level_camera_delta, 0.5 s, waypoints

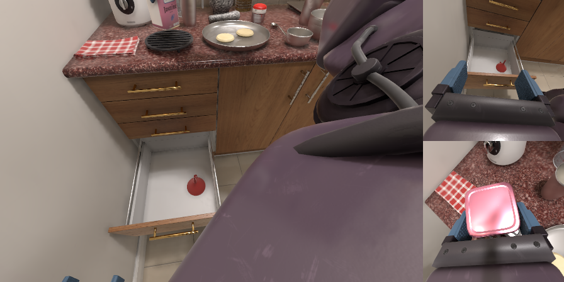R -150 99 635, -63 62 48, 60 0 80, 81. L -254 436 -67, -1 31 95, 100 -4 2, 94. Camera 911, 0 81 58, 100 0 0

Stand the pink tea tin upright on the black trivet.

R500501502500502500490 L500500500
